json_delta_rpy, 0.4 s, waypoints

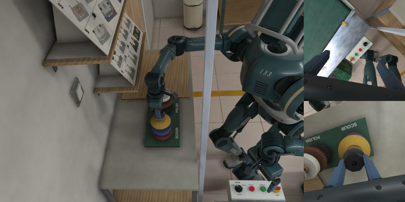R 550 -92 996, 0 1 -100, 51 86 0, 40. L 349 361 1012, 0 0 -100, 0 -100 0, 110. Base. Camera 768 636 1906, -17 -65 -74, -92 38 -12

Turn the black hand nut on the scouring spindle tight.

{"right": {"position": {"x": 0.0, "y": 0.1, "z": 0.0}, "rotation": {"roll": -0.5, "pitch": -0.2, "yaw": -48.9}, "grip": 0.00}, "left": {"position": {"x": 0.0, "y": 0.0, "z": 0.1}}, "base": {"forward": 0.0, "left": 0.1, "turn_left": 0.0}}
